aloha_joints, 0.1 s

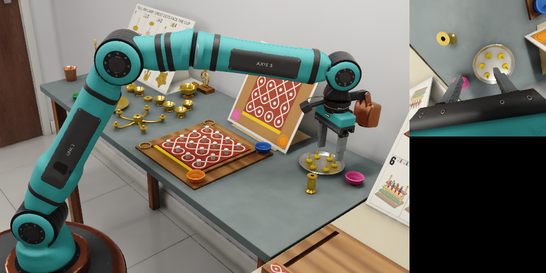R joints 33 25 72 0 82 -25, 769 -464 82, 0 1 -100, 14 99 1, 69. Camera -83 -1249 703, 45 76 -46, 86 -51 0
[0.582, 0.440, 1.265, 0.007, 1.435, -0.441, 0.62]

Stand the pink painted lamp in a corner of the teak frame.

[0.616, 0.546, 1.114, -0.002, 1.480, -0.587, 0.62]
